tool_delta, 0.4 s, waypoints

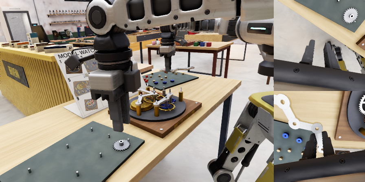R 145 234 903, 0 100 0, -46 0 -89, 14. L -47 196 334, 0 100 0, 39 0 92, 22. Base. Camera 363, -3 36 93, 100 7 0

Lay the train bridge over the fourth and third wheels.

R477630501499500556486 L500500501500500500500 B500500500
